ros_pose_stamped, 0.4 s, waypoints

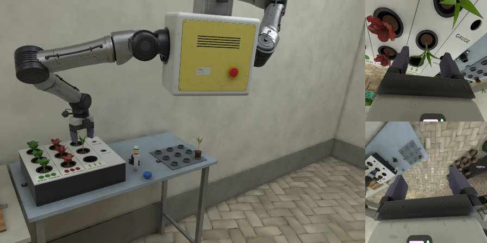R 545 -248 704, 0 0 -100, 0 -100 0, 94. L 286 462 172, -2 -1 -100, 57 -82 0, 70. Base. Camera -1007 407 706, 90 -29 -33, -29 -96 7
right_pose: {position: {x: 0.5447, y: -0.2479, z: 0.7039}, orientation: {x: 1.000, y: 0.000, z: 0.000, w: 0.000}}
right_gripper: {position: 0.0940}
left_pose: {position: {x: 0.2865, y: 0.4622, z: 0.1720}, orientation: {x: 0.954, y: 0.301, z: -0.013, w: 0.002}}
left_gripper: {position: 0.0703}
base: {forward: 0.0000, left: 0.0000, turn_left: 0.000}

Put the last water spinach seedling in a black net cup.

right_pose: {position: {x: 0.5445, y: -0.2483, z: 0.7041}, orientation: {x: 1.000, y: 0.000, z: 0.000, w: 0.000}}
left_pose: {position: {x: 0.2886, y: 0.4165, z: 0.2127}, orientation: {x: 0.954, y: 0.301, z: -0.014, w: 0.003}}
left_gripper: {position: 0.0743}
base: {forward: 0.0001, left: 0.0001, turn_left: 0.000}
